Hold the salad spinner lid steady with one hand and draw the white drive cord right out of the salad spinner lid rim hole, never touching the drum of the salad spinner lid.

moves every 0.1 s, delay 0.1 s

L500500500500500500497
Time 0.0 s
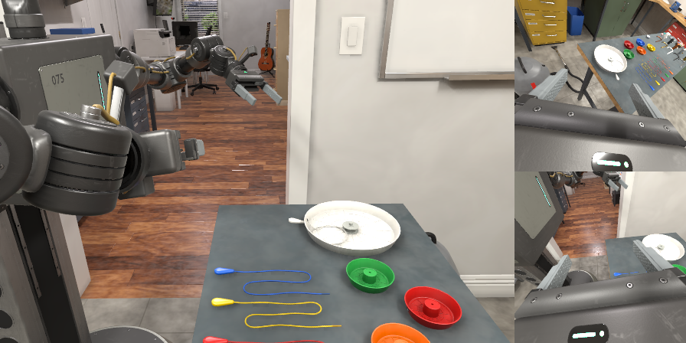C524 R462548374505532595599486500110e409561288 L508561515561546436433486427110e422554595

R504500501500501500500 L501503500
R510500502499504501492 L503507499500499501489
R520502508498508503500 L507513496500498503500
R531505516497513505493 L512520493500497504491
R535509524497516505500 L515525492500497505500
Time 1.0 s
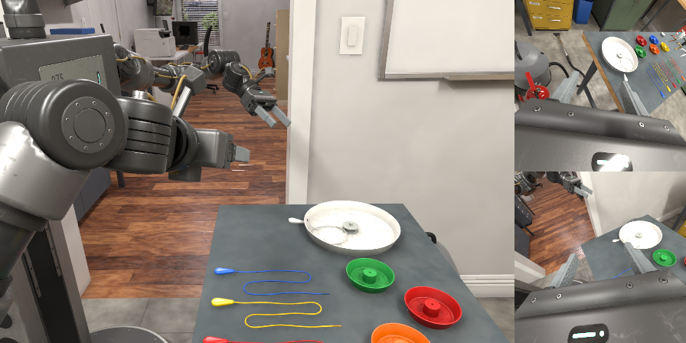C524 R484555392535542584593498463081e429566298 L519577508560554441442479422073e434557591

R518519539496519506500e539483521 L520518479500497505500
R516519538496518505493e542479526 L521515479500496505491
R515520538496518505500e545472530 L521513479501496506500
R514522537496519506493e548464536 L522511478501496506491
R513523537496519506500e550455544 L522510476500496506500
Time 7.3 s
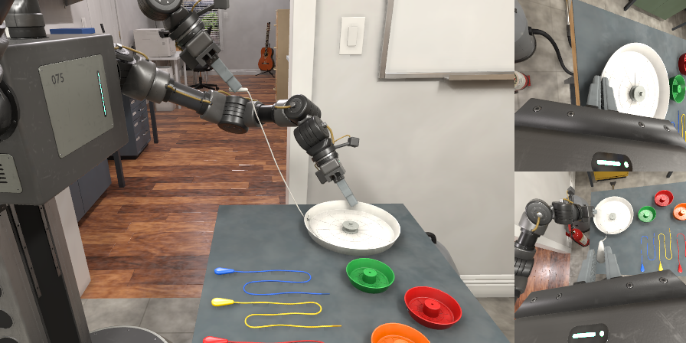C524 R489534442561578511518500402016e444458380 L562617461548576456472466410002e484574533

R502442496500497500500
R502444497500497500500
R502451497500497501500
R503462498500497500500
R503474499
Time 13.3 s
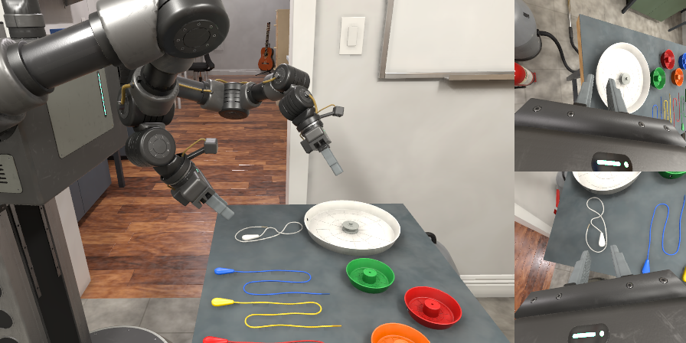C524 R481599426561576524536501407036e474500386 L553597470549575456472466410024e483566544

hold
L500498500
R500500500
hold
hold
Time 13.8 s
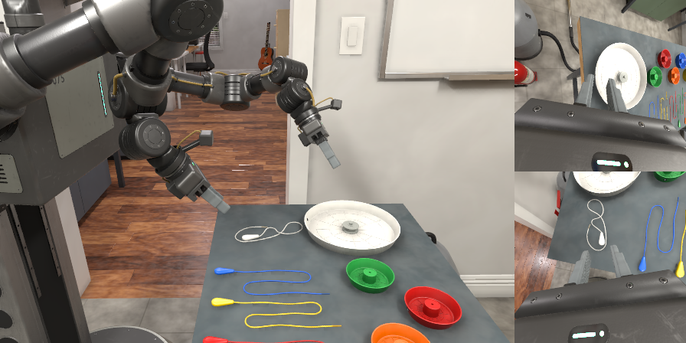C524 R480596425560576523535501406036e471495388 L552594471548576456472466410024e483560548

hold
hold
hold
hold
hold
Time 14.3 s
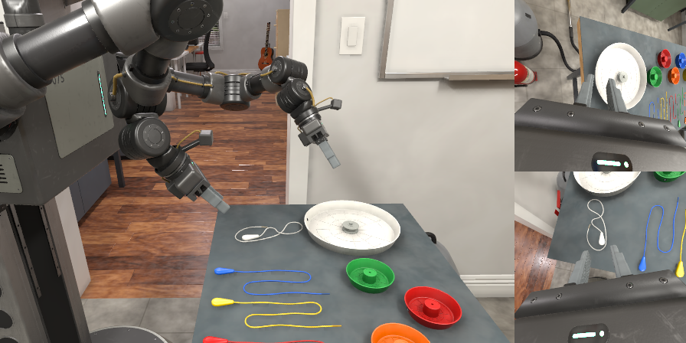C524 R480596425560576523535500407036e471495389 L552594471548576456472466410024e483560548

hold
hold
hold
hold
hold
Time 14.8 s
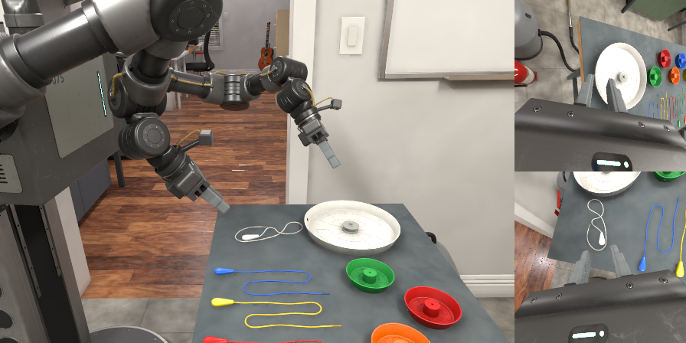C524 R480596425560576523535500407036e471495389 L552594471548576456472466410024e483560548

done
